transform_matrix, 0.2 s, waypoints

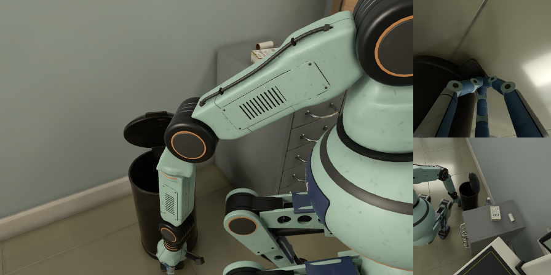R 376 -126 35, 16 -12 -98, 75 66 5, 0, tips 0 -5 145, 4 4 146, -6 3 147. Camera 226 451 1005, 4 -79 -61, -100 -5 0
matrix: -0.643 0.748 0.164 0.376 0.740 0.662 -0.118 -0.126 -0.197 0.045 -0.979 0.035; gripper: 0.000; thumb: 0.000 -0.005 0.145; index: 0.004 0.004 0.146; middle: -0.006 0.003 0.147

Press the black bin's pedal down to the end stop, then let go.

matrix: -0.645 0.748 0.161 0.373 0.741 0.663 -0.112 -0.124 -0.190 0.047 -0.981 0.025; gripper: 0.039; thumb: 0.000 0.020 0.128; index: -0.027 -0.016 0.117; middle: 0.027 -0.015 0.116
